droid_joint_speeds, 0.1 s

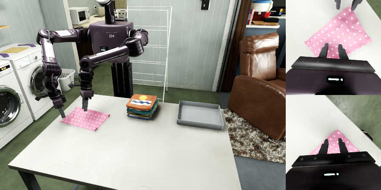R joints 102 21 -126 70 -57 24 12, 599 -145 859, 1 12 -99, -75 -66 -9, 33. L joints 95 10 -107 87 -65 -11 118, 531 -34 874, 30 -9 -95, -73 -66 -18, 33. Torso joints 704. Base. Camera 1370 522 1513, -84 -19 -51, -21 98 -1

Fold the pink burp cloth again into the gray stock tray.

[0.03, -0.13, -0.18, -0.12, 0.00, 0.24, -0.53, 0.69, -0.13, -0.23, 0.10, 0.05, -0.14, -0.30, 0.76, 0.70, 0.000, 0.000, 0.000, 0.00]
